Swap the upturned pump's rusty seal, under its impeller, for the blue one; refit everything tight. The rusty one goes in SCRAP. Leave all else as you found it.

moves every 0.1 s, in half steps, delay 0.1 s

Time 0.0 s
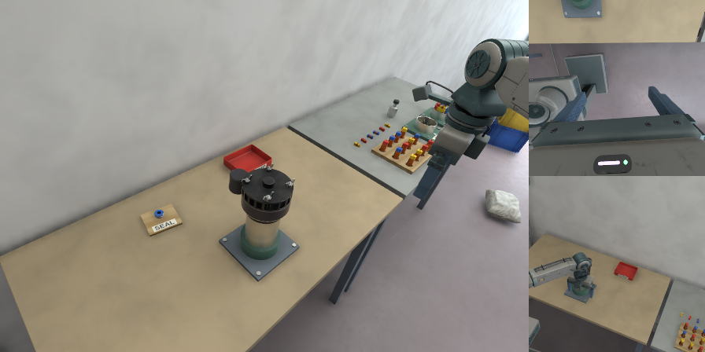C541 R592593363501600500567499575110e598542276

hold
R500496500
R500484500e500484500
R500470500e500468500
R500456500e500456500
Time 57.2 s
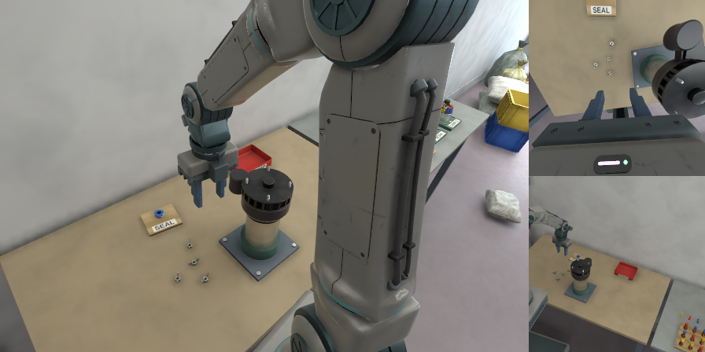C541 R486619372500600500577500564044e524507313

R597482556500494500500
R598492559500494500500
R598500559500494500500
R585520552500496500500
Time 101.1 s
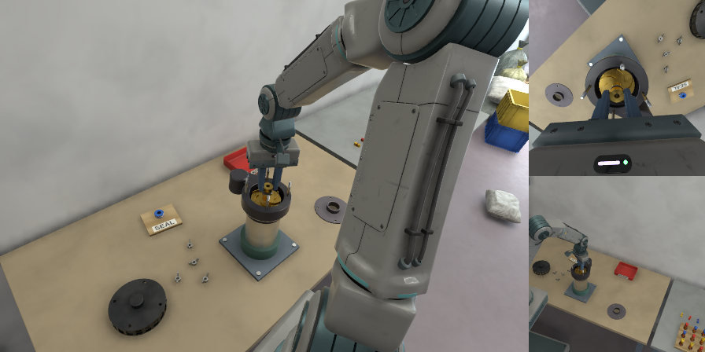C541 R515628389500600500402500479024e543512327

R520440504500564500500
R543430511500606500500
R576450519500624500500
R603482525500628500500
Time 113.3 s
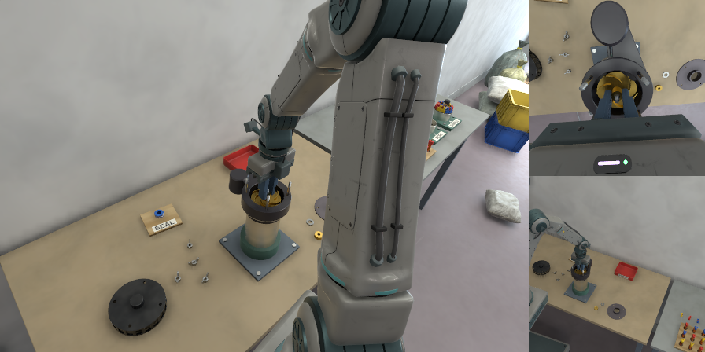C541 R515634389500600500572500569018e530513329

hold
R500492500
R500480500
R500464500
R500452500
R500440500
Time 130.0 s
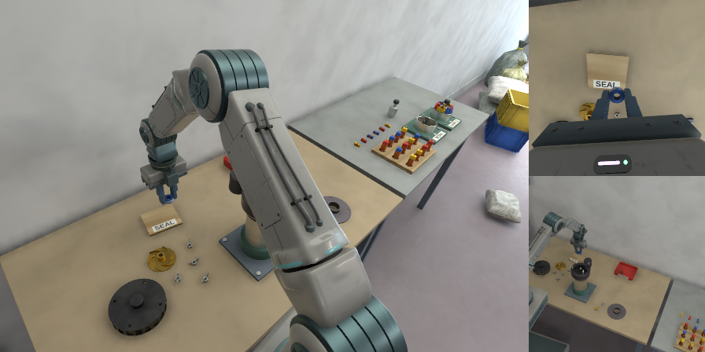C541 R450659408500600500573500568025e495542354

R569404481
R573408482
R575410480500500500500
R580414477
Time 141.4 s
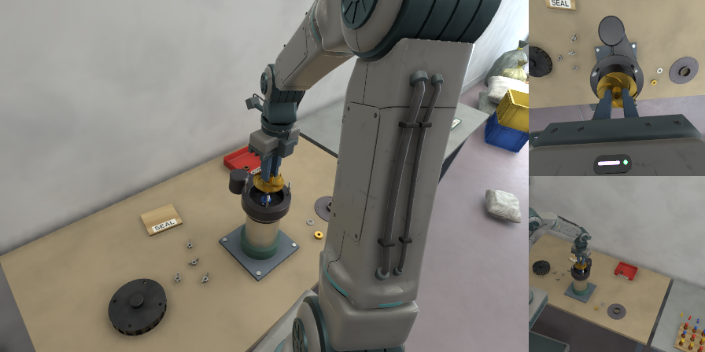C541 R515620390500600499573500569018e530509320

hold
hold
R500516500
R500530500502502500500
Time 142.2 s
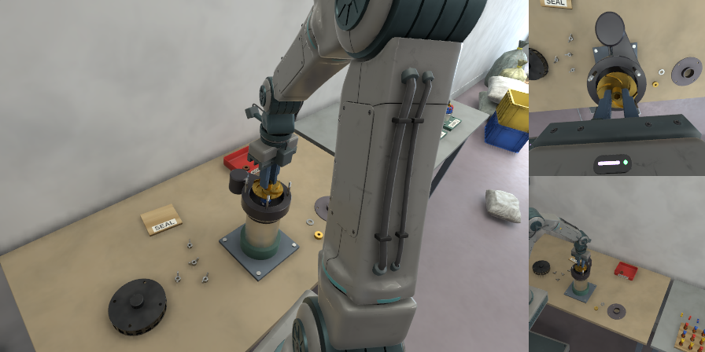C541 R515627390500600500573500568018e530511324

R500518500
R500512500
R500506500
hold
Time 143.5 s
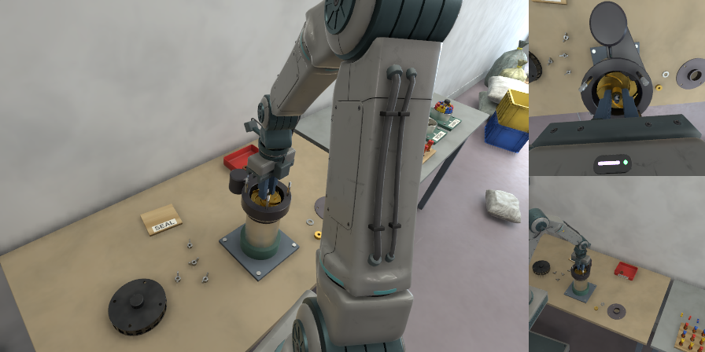C541 R515634389500600500573500568018e529513329

hold
hold
R500500500
R500496498
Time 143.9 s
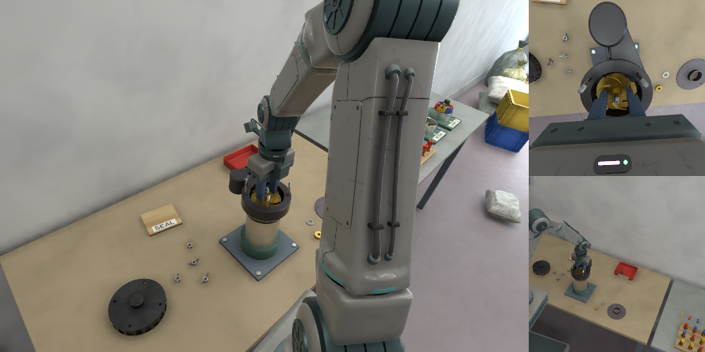C541 R515635390500600500573500568033e529513330

R500486498
R500474500
R500458500
R502446500
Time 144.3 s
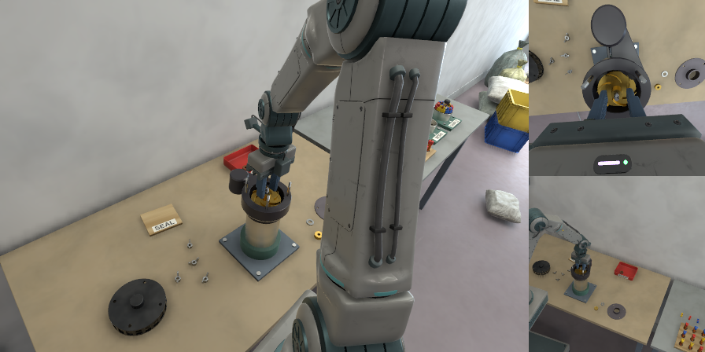C541 R515630390500600500573500568033e529512326

R514432509
R533428521500500500505
R562448539
R585476552
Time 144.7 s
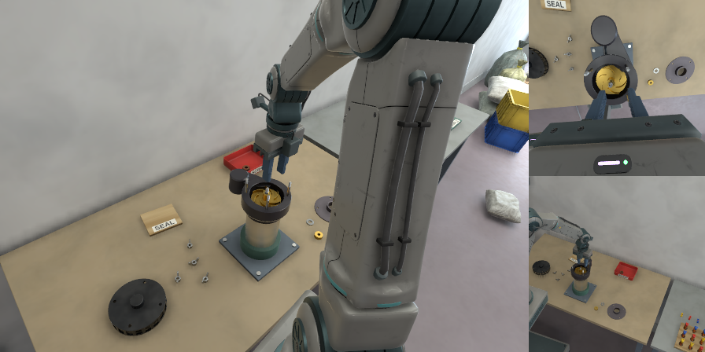C541 R524617395500600501573500568038e532509321

R600496561
R600508561
R593530555e537530558
R582556549500498500500
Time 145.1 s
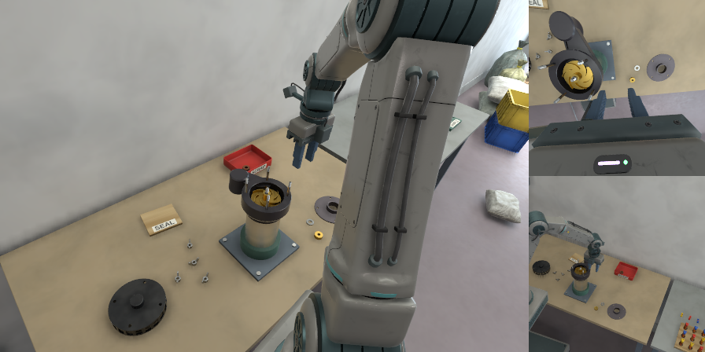C541 R541619405500600500573500568038e538513330

R567582540
R551598531
R536608522
R525612517
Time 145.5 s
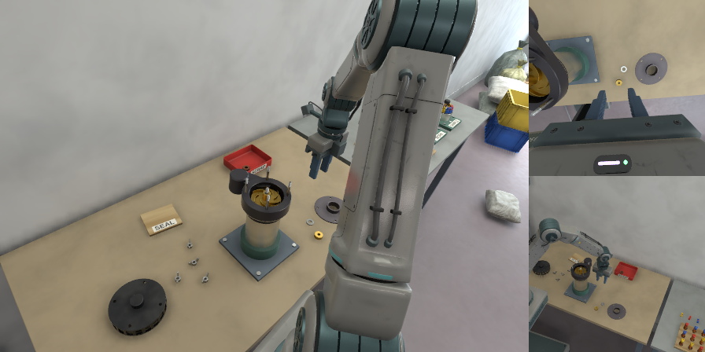C541 R553637412500600500573500569038e544523344

R518614512
R513616509
R511616506
R507614504
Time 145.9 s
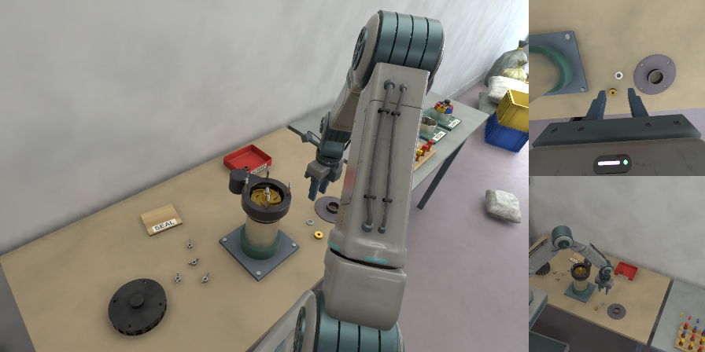C541 R556661414500600500573500569038e547535358

R504606503
R502592500
R500558500
hold
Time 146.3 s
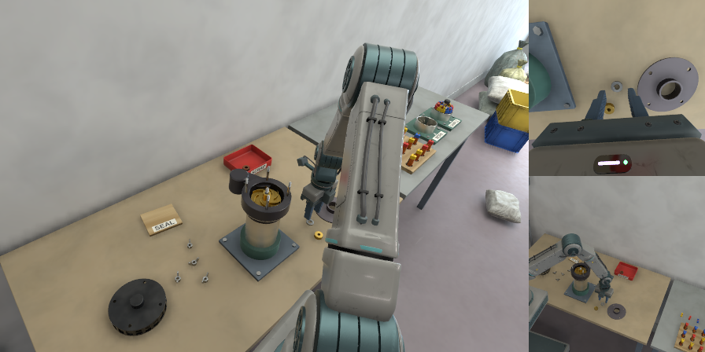C541 R556680414500600500573500569038e549547367

hold
hold
hold
R500516500
R500530498
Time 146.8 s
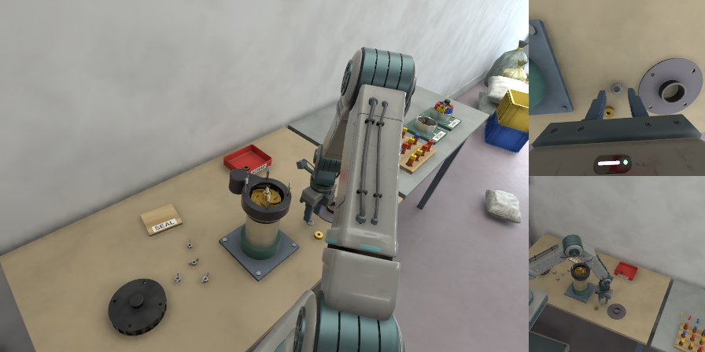C541 R556680414500600500573500569038e549547367

R500534498
R500524500
R500516500
R500508500
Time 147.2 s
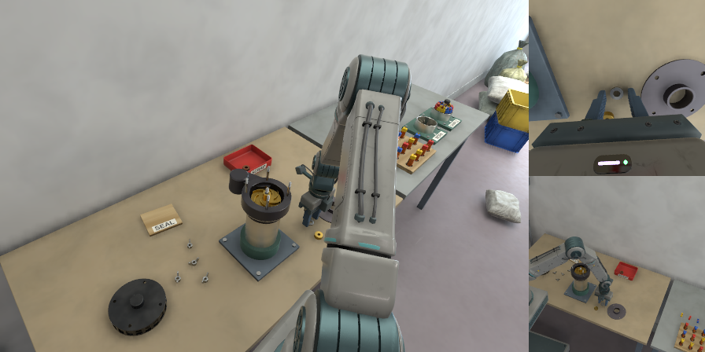C541 R556686414500600500573500569038e549552369

R500504500
R500502500500500500462
hold
hold
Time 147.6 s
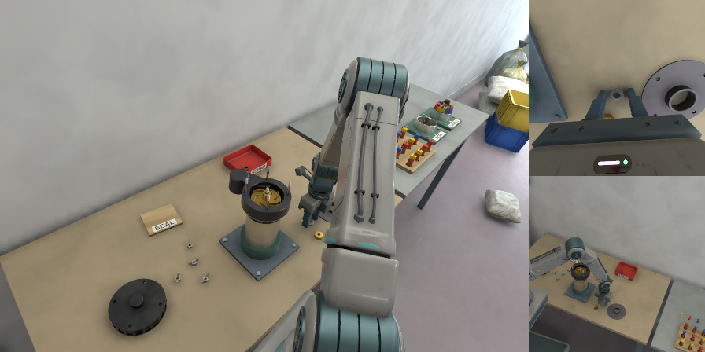C541 R556686414500600500573500569024e549552370

hold
R500500500
R500490500
R500474498
R500442498
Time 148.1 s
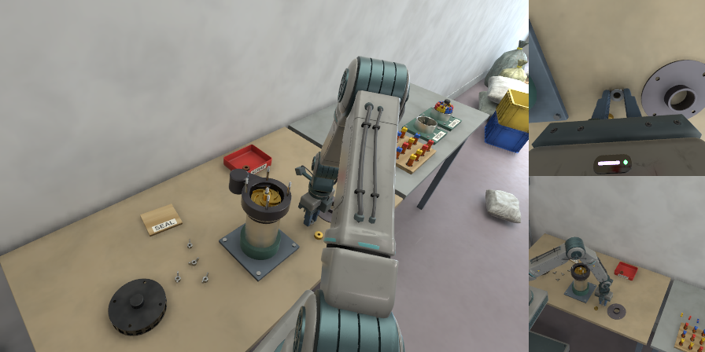C541 R556684414500600500573500569024e549550369

R498412500
R496392499
R493384496
R489380494
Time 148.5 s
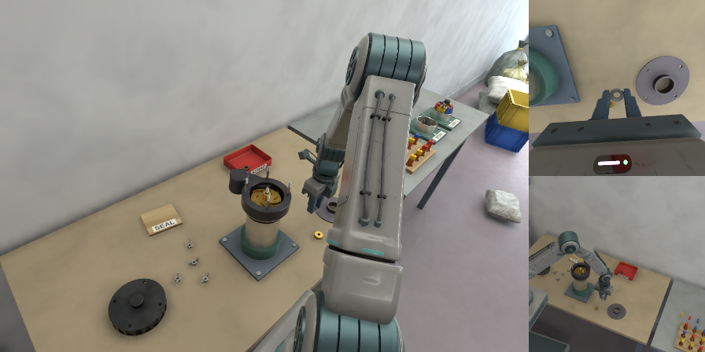C541 R556664414500600500573500569024e547537359

R486380491
R480382488
R475384485
R466388479
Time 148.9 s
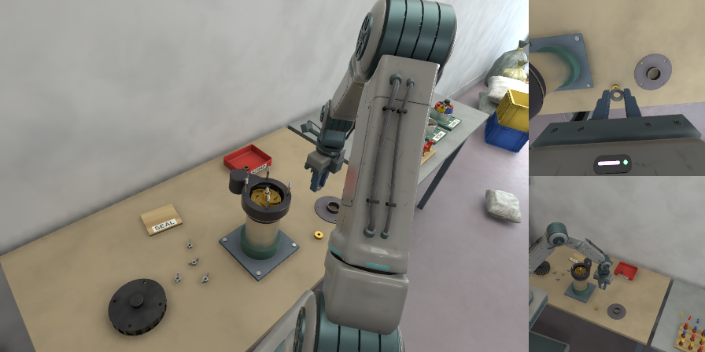C541 R552640411500600500573500569024e544523345

R457394473
R442404466
R429418457
R415442448
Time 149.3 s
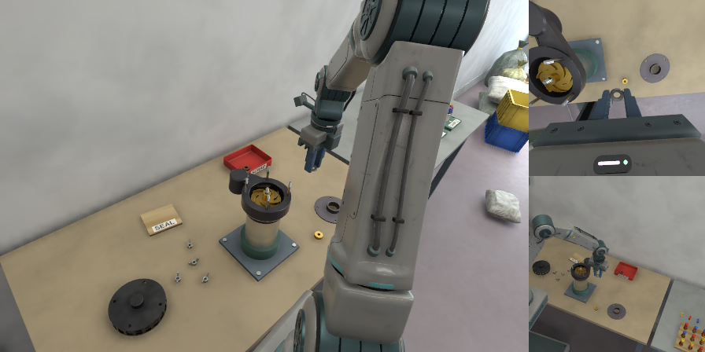C541 R541620405500600501573500569024e538514330

R406466442
R400488439
R404508442
R428540455
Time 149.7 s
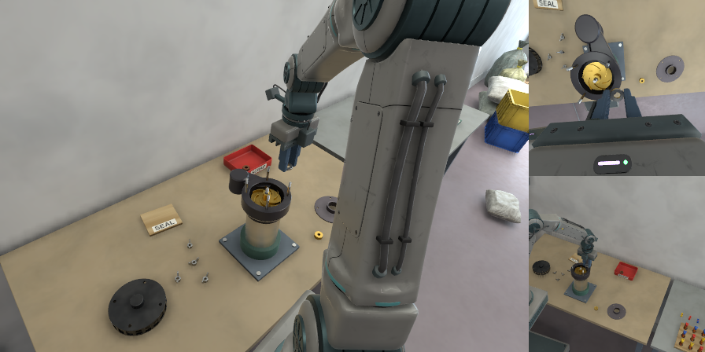C541 R521617393500600501573499569024e532509320

R455564472
R480552488
R493522496
hold
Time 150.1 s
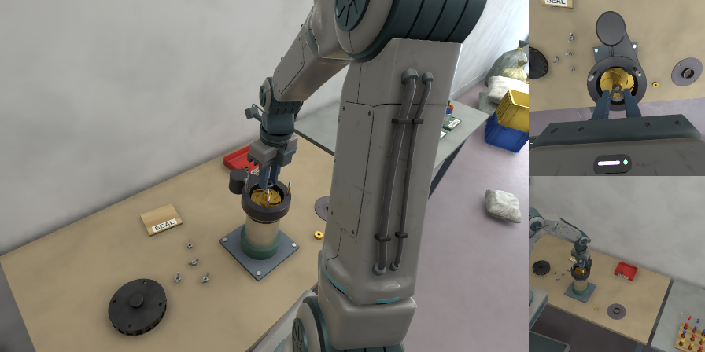C541 R515626389500600500573500569024e530510323

hold
hold
hold
R502506500
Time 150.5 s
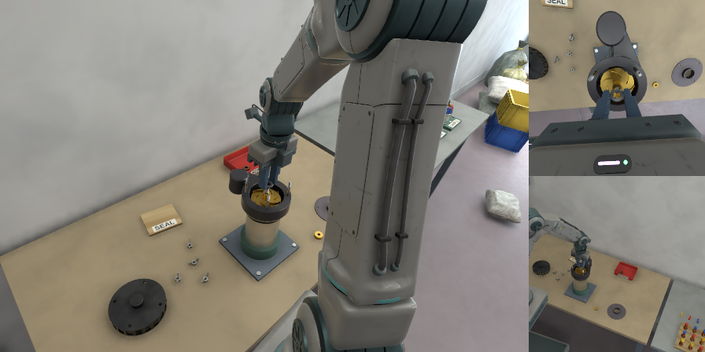C541 R515626389500600500573500569024e530510323

R502514502
R502520502
R500520500
R500522498
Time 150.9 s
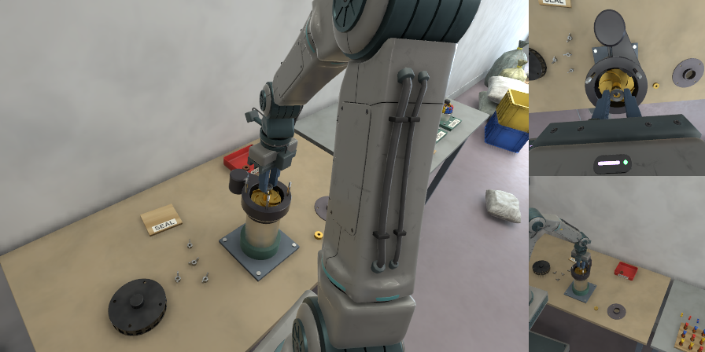C541 R515629390500600500573500569024e529511325

R500522500
R500518500
R500512500
hold
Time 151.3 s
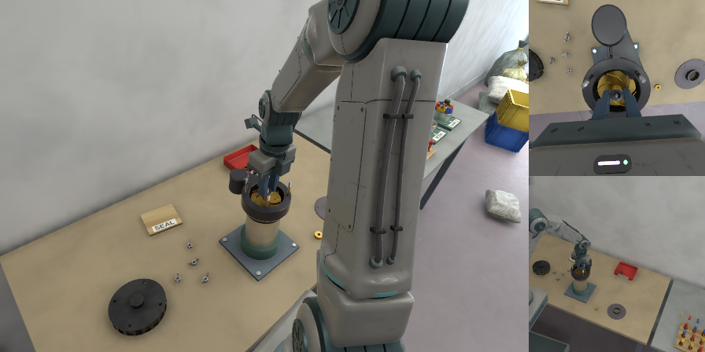C541 R515632389500600500573500569024e529512328

hold
hold
hold
R500500502500500500514
hold
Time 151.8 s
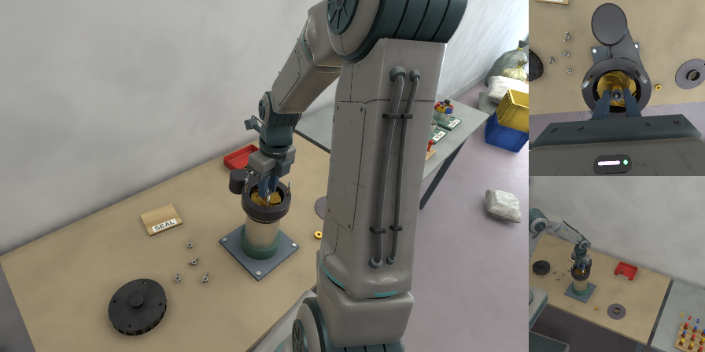C541 R515633389500600500573500569026e529513328

R500500500
hold
R500494498
R500486500
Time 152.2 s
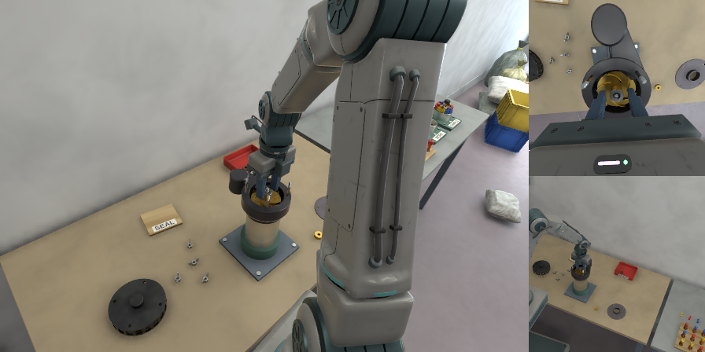C541 R515632389500600500573500569038e529512328

R500474500
R500462500
R508448502500498500500
R521434506500494500500
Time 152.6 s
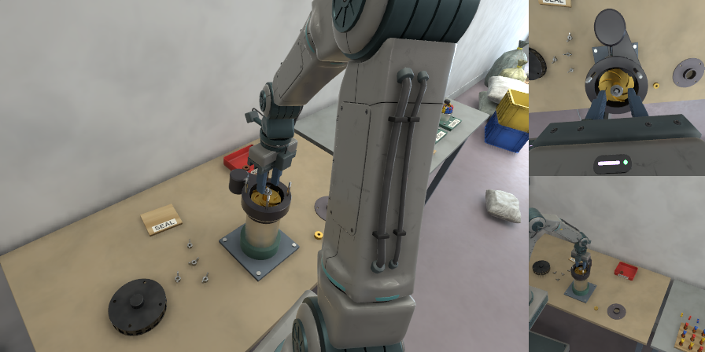C541 R516624390500600500572500569038e530510323

R548438514500492500500
R580462520500492500500
R601490524498492500500
R609510526498492500500
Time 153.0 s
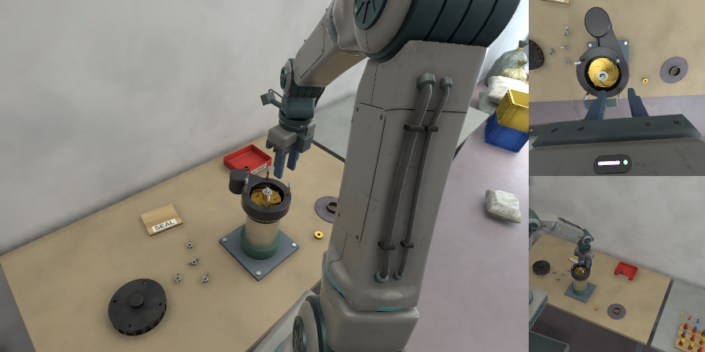C541 R530617393500600500568500573038e534509320

R603528525500492500500
R595548523502494500500
R582570521500494498500
R566586515500492498500e539532561
